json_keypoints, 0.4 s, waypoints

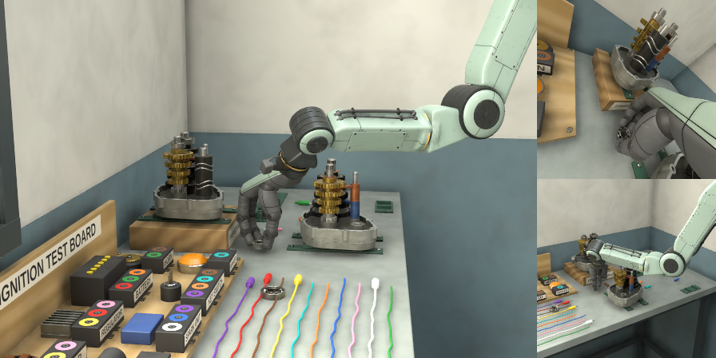R 633 154 27, 1 0 -100, 73 -69 0, 22, tips 20 35 149, 31 77 150, 7 77 149, -14 50 71. Base. Camera 430 1606 457, 12 -97 -21, -99 -13 0
{"arm": {"points": [631.9, 153.3, 146.8, 617.4, 168.1, 26.8, 648.3, 139.1, 26.9], "thumb": [19.6, 35.3, 148.5], "index": [31.1, 76.8, 149.9], "middle": [7.5, 76.9, 149.4], "ring": [-13.7, 49.9, 70.6]}, "base": [0.0, 0.0, 0.000]}

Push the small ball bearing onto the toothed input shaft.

{"arm": {"points": [623.7, 151.7, 230.9, 613.6, 160.5, 110.9, 634.4, 142.6, 111.0], "thumb": [21.2, 50.7, 144.6], "index": [29.7, 69.8, 148.1], "middle": [7.3, 69.2, 146.5], "ring": [-13.7, 51.4, 67.4]}}
